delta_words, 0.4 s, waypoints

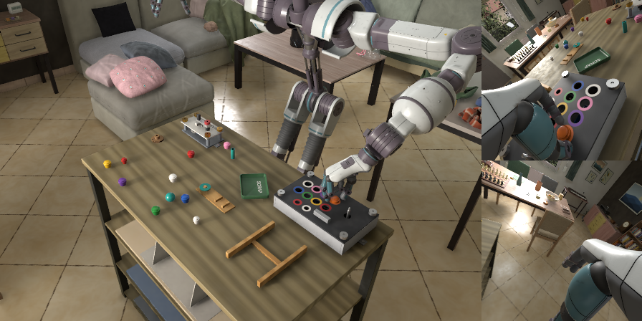R -309 550 1867, 1 100 0, -97 1 -25, 119, tips 21 -14 152, 30 130 154, 6 130 155. L 317 888 1000, 0 100 1, 98 -1 20, 20, tips 21 -30 153, 23 -84 155, 9 -55 79. Base. Camera 1862, 0 60 80, 100 0 0

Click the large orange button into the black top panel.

R right 0i500500500 L up 16 open 1t501499500i499497500m500500504 B500500500
